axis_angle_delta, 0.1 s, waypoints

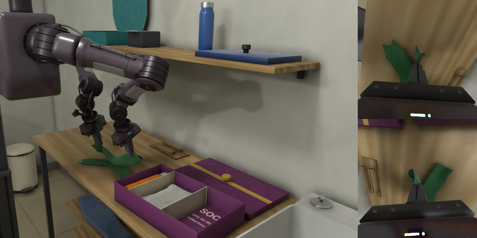R 394 -119 86, 30 8 -95, -92 -23 -31, 2. L 345 72 85, 30 8 -95, 92 23 31, 2. Base. Camera -269 -1209 607, 62 73 -28, 77 -64 2

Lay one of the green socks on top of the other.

right position: -4.7 -1.5 -4.5; rotation: 0.29 -0.96 -0.01 6.6; gripper: 0.0
left position: -5.0 -1.1 -4.5; rotation: 0.30 -0.95 -0.01 6.7; gripper: 0.0
base: 0.0 0.0 0.0
